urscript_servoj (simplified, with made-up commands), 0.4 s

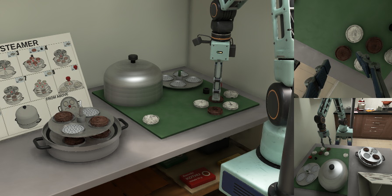R joints 30 17 11 112 -3 52 -61, 433 -148 92, 0 1 -100, 69 -72 -1, 72. Torso joints 212. Base. Camera -507 824 636, 75 -54 -40, -58 -81 0
servoj([0.5238, 0.2906, 0.1915, 1.9550, -0.0567, 0.9050, -1.0705])
rq_move(122)
set_torso([0.212])
set_base([0.000, 0.000, 0.0000])

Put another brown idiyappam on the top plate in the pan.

servoj([0.5168, 0.3024, 0.1883, 1.9666, -0.0663, 0.8802, -1.0587])
set_base([0.000, 0.000, -0.0003])
